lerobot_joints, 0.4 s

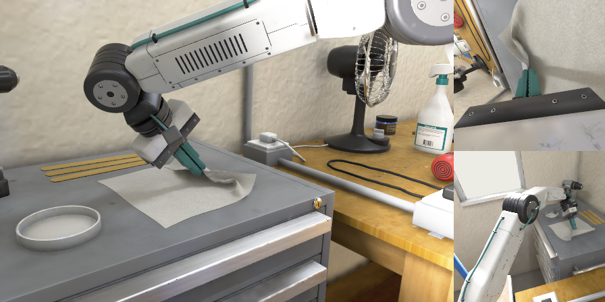R joints -43 48 62 -31 98 43, 804 345 1003, 5 -66 -75, -5 75 -66, 2. Camera 225 711 1227, 77 -58 -27, -60 -80 1
{"j1.pos": -43.0, "j2.pos": 47.6, "j3.pos": 62.3, "j4.pos": -31.1, "j5.pos": 97.5, "j6.pos": 42.6, "grip.pos": 2}

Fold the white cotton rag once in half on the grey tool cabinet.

{"j1.pos": -42.7, "j2.pos": 45.9, "j3.pos": 59.9, "j4.pos": -18.9, "j5.pos": 90.0, "j6.pos": 41.4, "grip.pos": 1}
